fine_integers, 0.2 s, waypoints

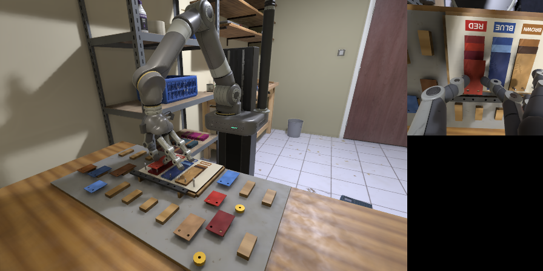R 551 -40 79, -4 0 -100, -1 100 0, 23, tips 0 -24 176, 30 120 160, 0 22 179, -30 121 160. Base. Camera 1014 457 408, -79 -51 -35, -53 85 -3
55108,-3993,7883,159,-31045,36,2251,0,-2388,17593,3034,11993,16040,0,2193,17857,-3034,12091,16009,0,0,0

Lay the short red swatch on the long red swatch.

55142,-4128,7673,155,-31041,38,1900,0,-2258,17543,3034,12042,15990,0,1955,17798,-3034,12083,16017,20,0,0
